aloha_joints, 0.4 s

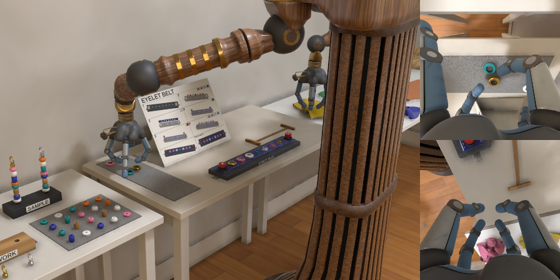R joints 107 90 -122 137 65 -68 103, 319 -497 146, 0 0 -100, 37 -93 0, 42, tips 0 -31 179, 31 1 179, 0 31 179, -31 0 179. L joints 53 76 -112 89 76 -68 -100, 682 337 51, -1 -1 -100, 78 62 -1, 46, tips 0 33 163, 140 0 163, 0 -33 163, -145 0 158. Torso joints 481. Base. Camera -725 1727 942, 55 -75 -38, -81 -59 1
[0.927, 1.330, -1.954, 1.558, 1.326, -1.194, -1.747, 0.24, 0.000, 0.033, 0.163, 0.140, 0.000, 0.163, 0.000, -0.033, 0.163, -0.145, 0.000, 0.158, 1.869, 1.574, -2.135, 2.392, 1.133, -1.195, 1.799, 0.21, 0.000, -0.031, 0.179, 0.031, 0.001, 0.179, 0.000, 0.031, 0.179, -0.031, 0.000, 0.179, 0.481, 0.000, 0.000, 0.000]

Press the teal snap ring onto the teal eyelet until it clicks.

[0.925, 1.311, -1.966, 1.543, 1.299, -1.174, -1.745, 0.24, 0.000, 0.033, 0.163, 0.146, 0.000, 0.157, 0.000, -0.032, 0.163, -0.145, 0.000, 0.158, 1.868, 1.574, -2.135, 2.392, 1.134, -1.195, 1.799, 0.21, 0.000, -0.030, 0.178, 0.031, 0.001, 0.179, 0.000, 0.031, 0.179, -0.030, 0.000, 0.179, 0.481, 0.000, 0.000, 0.000]
